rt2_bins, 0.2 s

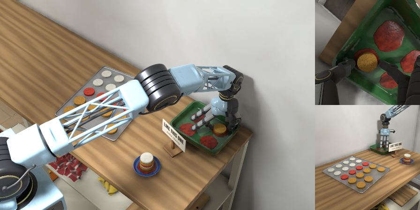R 946 -68 898, -1 1 -100, -75 66 1, 63, tips 0 -44 176, 30 122 160, 0 42 178, -30 122 160. Base. Camera -40 -786 2195, 46 54 -70, 76 -64 1

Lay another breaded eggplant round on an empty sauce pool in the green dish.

0 121 137 141 128 128 117 145 128 128 128 128 129 127 128 128 128 128 129 127 128 128 128
